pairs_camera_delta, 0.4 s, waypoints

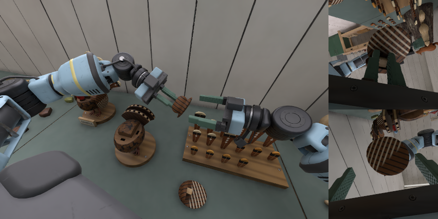R 108 -6 394, -88 -19 43, -46 56 -69, 110. L 37 -19 402, 80 59 -8, 59 -78 19, 15. Base. Head 28 41. Camera 482, 0 -75 -66

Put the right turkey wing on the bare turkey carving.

R: position x=-10 y=+6 z=-3 rotation rx=+0.0 ry=+0.3 rz=-0.5 | L: position x=+0 y=+0 z=+0 grip=-15 | base forward=+0 left=+0 turn_left=+0.0
